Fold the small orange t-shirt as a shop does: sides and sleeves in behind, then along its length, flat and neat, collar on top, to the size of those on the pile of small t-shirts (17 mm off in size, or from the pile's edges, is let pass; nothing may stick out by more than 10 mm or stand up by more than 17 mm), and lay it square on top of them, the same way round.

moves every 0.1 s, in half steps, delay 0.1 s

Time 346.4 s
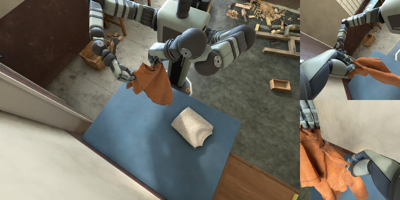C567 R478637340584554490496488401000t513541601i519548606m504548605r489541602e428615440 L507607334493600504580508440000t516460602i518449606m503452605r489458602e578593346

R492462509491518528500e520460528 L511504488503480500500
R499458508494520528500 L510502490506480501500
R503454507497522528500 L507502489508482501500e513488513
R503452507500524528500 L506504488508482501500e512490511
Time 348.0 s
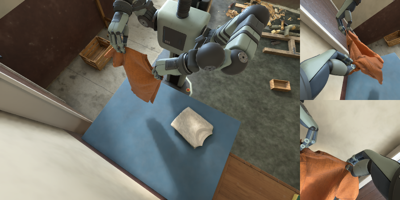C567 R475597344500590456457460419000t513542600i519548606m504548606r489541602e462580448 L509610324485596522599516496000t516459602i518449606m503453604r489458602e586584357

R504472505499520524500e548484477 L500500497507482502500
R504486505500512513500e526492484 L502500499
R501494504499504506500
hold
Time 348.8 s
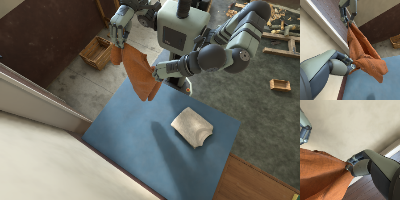C567 R475592344483588456454453425000t513542600i519548606m504548606r489541602e471577444 L509610323482595524598517506000t516459602i518449606m503454604r489458603e587582360

hold
hold
hold
hold
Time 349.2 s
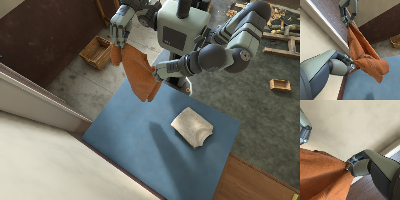C567 R476592344483588456454453424000t513542600i519548606m504548606r489541602e471577444 L509610323482595524598517506000t516459602i518449606m503454604r489458603e587582360

hold
hold
hold
hold
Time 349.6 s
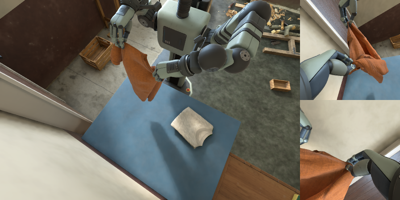C567 R475592344483588456454453424000t513542600i519548606m504548606r489541602e471577444 L509610323482595524598517506000t516459602i518449606m503454604r489458603e587582360

hold
hold
hold
hold
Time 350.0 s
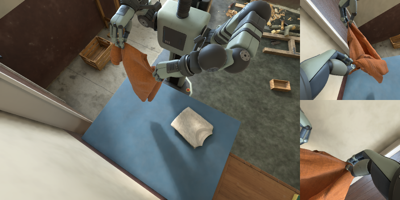C567 R475592344483588456454453424000t513542600i519548606m504548606r489541602e471577444 L509610323482595524598517506000t516459602i518449606m503454604r489458603e587582360

hold
hold
hold
hold
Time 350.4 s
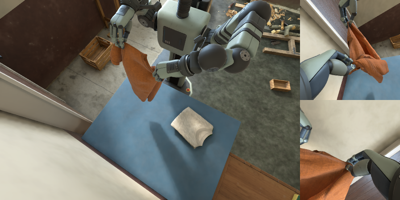C567 R475592344483588456454453424000t513542600i519548606m504548606r489541602e471577444 L509610323482595524598517506000t516459602i518449606m503454604r489458603e587582360

hold
hold
hold
hold
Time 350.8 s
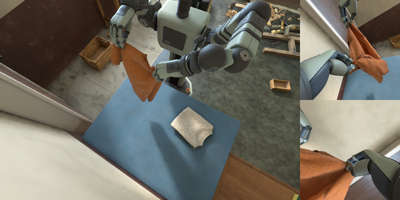C567 R475592344483588456454453424000t513542600i519548606m504548606r489541602e471577444 L509610323482595524598517506000t516459602i518449606m503454604r489458603e587582360

hold
hold
hold
hold
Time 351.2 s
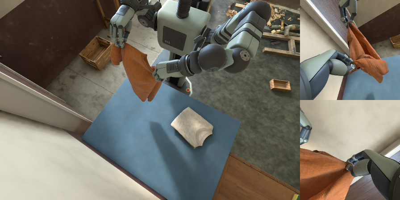C567 R475592344483588456454453424000t513542600i519548606m504548606r489541602e471577444 L509610323482595524598517506000t516459602i518449606m503454604r489458603e587582360

hold
hold
hold
hold
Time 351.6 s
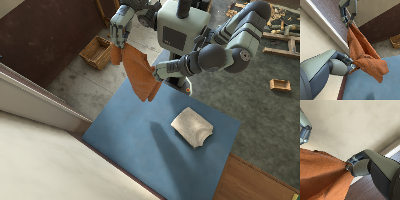C567 R475592344483588456454453424000t513542600i519548606m504548606r489541602e471577444 L509610323482595524598517506000t516459602i518449606m503454604r489458603e587582360

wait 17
Lt502476485i498524489m501508496
L499500506t499491496i499514495m501503499r500496500
Lt497507502i499505498m501498501r500494500
Lt497511503i499502499m501497501r500494500
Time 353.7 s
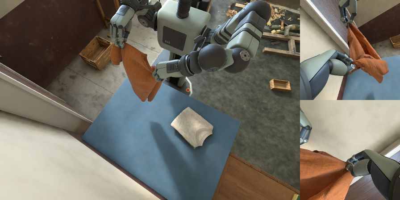C567 R475592344483588456454453424000t513542600i519548606m504548606r489541602e471577444 L509610323482595524598517506000t516460602i519449607m503453604r489457603e587582360

Lt496512503i499502499
Lt497508501i500502499
Lt499505500i500497500m500497500r500497500
L498500504t500499500i500499500m499500500r500499500
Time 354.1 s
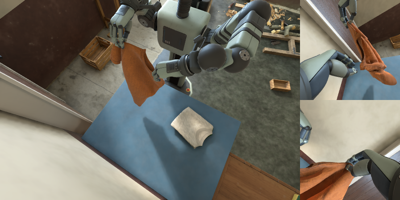C567 R475592344483588456454453425000t513542600i519548606m504548606r489541602e471577444 L509611323482595524598517506008t512472605i517451605m504451605r489451603e587582360

Lt501501500i500496500m500497500r500497500
L497502505t501500500i500499500m500499500r500499500
Lt500504500i500496500m500496500r500496500
L498502504t500501500i500498500m500499500r500499500
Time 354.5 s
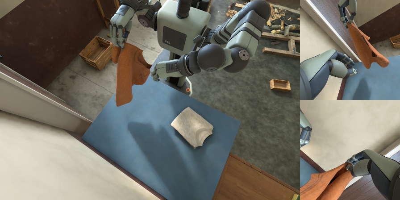C567 R475592344483588456454453425000t513542600i519548606m504548606r489541602e471577444 L509611323482595524598517506012t513473605i518449605m504448605r489448603e587582361

L498502504t500503500i500497500m500497500r500497500
L498502504502500499500t500500499i500499500m500501500r500500499
L504502499508496501500t500503500i500497500m500497500r500496500
L512504493517492502500t500501500i500499500m500499500r500499500
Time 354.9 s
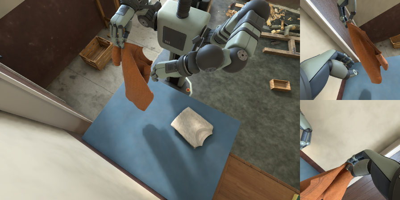C567 R475592344483588456454453424000t513542600i519548606m504548606r489541602e471577444 L508611324482595525598517506017t512475605i518446605m503446605r489446602e586582361

L522506482522488502500t500504500i500497500m500496500r500496500
L530508473524488501500t500501500i500499500m500499500r500499500
L535510470522488502500t500504500i500497500m500496500r500497500
L536510471522488502500t500501500i500499500m500499500r500499500
